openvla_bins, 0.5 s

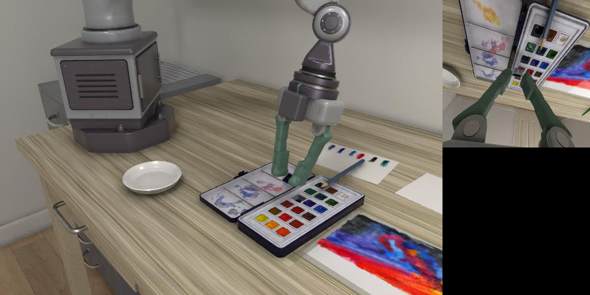R 104 37 571, -21 93 30, 63 36 -68, 19. Camera 1098, -3 -90 -43

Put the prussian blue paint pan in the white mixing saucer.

55 111 149 109 130 168 45
